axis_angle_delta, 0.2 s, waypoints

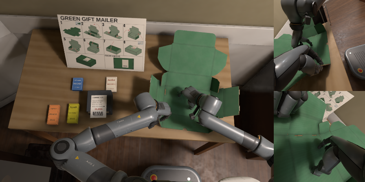R 518 -16 18, 0 1 -100, 84 54 1, 45, tips 17 5 123, 27 89 125, 6 44 75, -13 40 67. L 408 122 69, -15 14 -98, -32 93 19, 0, tips 15 -41 122, 24 -54 124, 6 -44 68, -13 -40 60. Base. Camera 124 204 1213, 35 2 -94, 3 -100 -2

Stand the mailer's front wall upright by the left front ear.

right position: 0.2 -0.2 -1.8; rotation: 0.47 -0.86 -0.20 1.3; gripper: 3.0; thumb: 0.1 1.4 0.0; index: 0.0 0.1 -0.1; middle: 0.0 0.0 0.0; ring: 0.0 0.0 0.0
left position: 1.6 -0.4 0.6; rotation: 0.27 -0.96 0.00 2.1; thumb: 0.5 -2.3 -1.1; index: -0.2 2.7 -1.5; middle: 0.0 0.0 -0.2; ring: 0.0 -0.1 -0.2
base: 0.0 0.0 0.0
